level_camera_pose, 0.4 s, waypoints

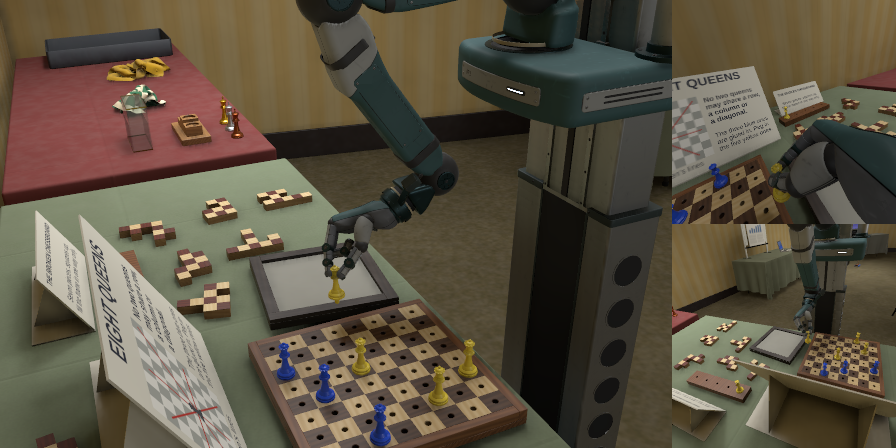R -19 562 978, -32 65 -68, -90 0 43, 0, tips 16 37 125, 16 58 126, 7 45 65. Base. Camera 686, -2 44 90, 100 3 0
R495641494468565432410500543000t500500500i500500500m500500500 B500500500

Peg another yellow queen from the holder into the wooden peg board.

R519643488482565426403500524000t500507498i501493498
